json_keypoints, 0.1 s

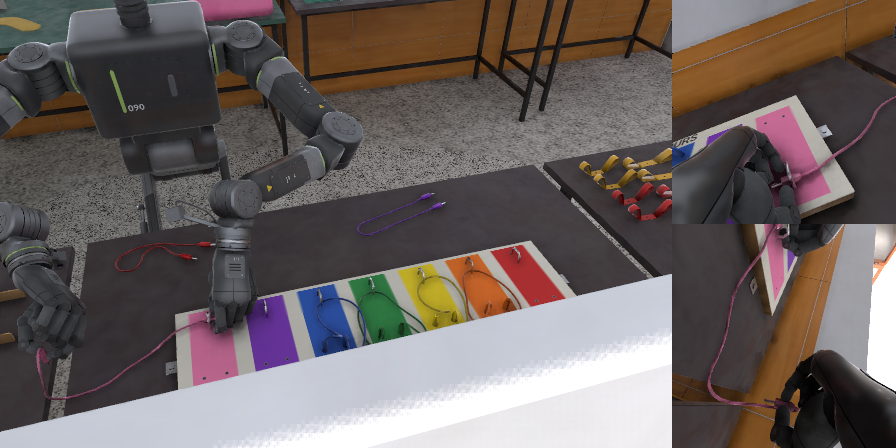R 707 -181 109, 79 -36 -49, 42 91 0, 0, tips 18 35 106, 19 55 108, 6 45 63, -10 43 56, -22 42 51. L 626 62 22, 2 -34 -94, -100 -5 0, 9, tips 17 -30 106, 18 -64 107, 6 -44 73, -10 -40 65, -21 -39 59. Base. Camera 1254 126 748, -74 19 -65, 26 97 -1
{"right": {"points": [612.3, -137.8, 168.3, 702.9, -190.4, 108.9, 711.2, -172.2, 108.9], "thumb": [17.5, 34.9, 106.2], "index": [18.6, 55.3, 108.0], "middle": [6.5, 44.6, 62.9], "ring": [-10.0, 43.0, 55.6], "little": [-21.8, 41.5, 51.0]}, "left": {"points": [624.0, 102.4, 134.6, 611.7, 61.1, 21.7, 640.6, 62.5, 21.7], "thumb": [17.3, -29.8, 105.9], "index": [17.7, -63.7, 107.3], "middle": [6.2, -43.7, 73.1], "ring": [-9.9, -40.1, 65.5], "little": [-21.2, -39.1, 59.2]}, "base": [0.0, 0.0, 0.000]}

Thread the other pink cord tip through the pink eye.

{"right": {"points": [612.4, -137.9, 168.0, 703.0, -190.5, 108.6, 711.3, -172.3, 108.6], "thumb": [17.7, 40.8, 103.2], "index": [19.8, 49.4, 104.9], "middle": [6.5, 44.7, 62.8], "ring": [-10.1, 43.3, 55.4], "little": [-21.4, 41.5, 51.1]}, "left": {"points": [623.6, 101.8, 132.4, 610.9, 60.5, 19.5, 640.6, 62.0, 19.5], "thumb": [17.3, -29.6, 106.2], "index": [17.7, -64.6, 108.0], "middle": [6.2, -43.7, 74.3], "ring": [-10.1, -39.9, 65.2], "little": [-21.3, -39.1, 59.6]}, "base": [0.0, 0.1, 0.000]}
